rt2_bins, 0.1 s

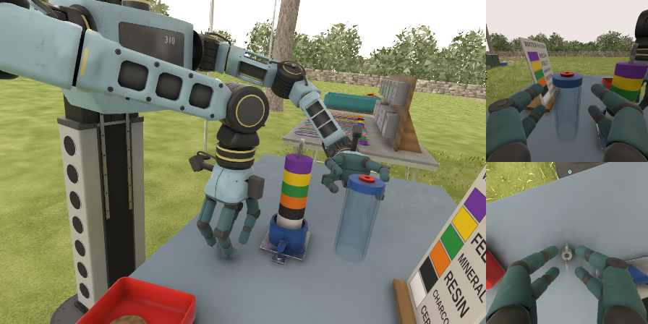R 470 -159 39, 0 0 -100, 5 100 0, 23, tips 18 -20 131, 19 20 131, -19 20 131, -19 -20 131. L 624 44 124, 36 -93 0, -93 -36 0, 68, tips 19 42 131, 19 -42 131, -19 -41 131, -19 42 131. Base. Camera 699 -519 320, -48 81 -32, 84 53 9

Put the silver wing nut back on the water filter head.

0 128 128 125 128 128 128 200 128 128 128 128 128 128 128 128 128 128 128 128 131 120 128 128 128 128 99 128 128 128 128 128 128 128 128 128 128 128 128 128 128 128
